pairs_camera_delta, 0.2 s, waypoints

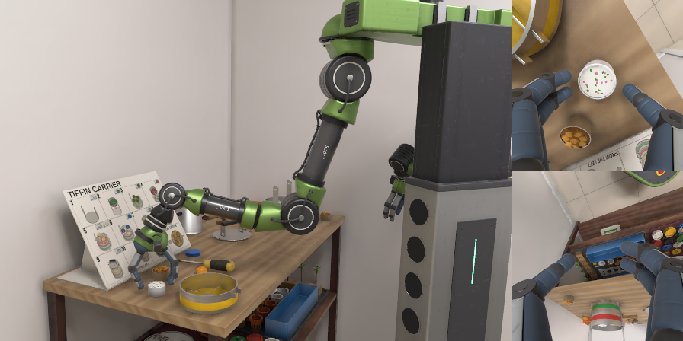R 492 154 1596, -17 92 35, -64 17 -75, 56, tips 0 -37 145, 12 36 146, -12 36 147. L -273 300 1212, 8 99 11, -94 11 -33, 62, tips 0 40 145, 12 -39 147, -12 -39 147. Base. Camera 1342, 2 -99 -15

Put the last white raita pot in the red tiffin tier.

R: position x=+0 y=+0 z=+0 rotation rx=+0.0 ry=+0.0 rz=+0.1 grip=+1 thumb thumb_x=+0 thumb_y=+0 thumb_z=+0 index index_x=+0 index_y=+0 index_z=+1 middle middle_x=+0 middle_y=+1 middle_z=+0 | L: position x=+0 y=+5 z=+1 rotation rx=+0.0 ry=+0.0 rz=+0.1 grip=+1 thumb thumb_x=+0 thumb_y=+0 thumb_z=+0 index index_x=+0 index_y=+0 index_z=+0 middle middle_x=+0 middle_y=+0 middle_z=+0 | base forward=+0 left=+0 turn_left=+0.0
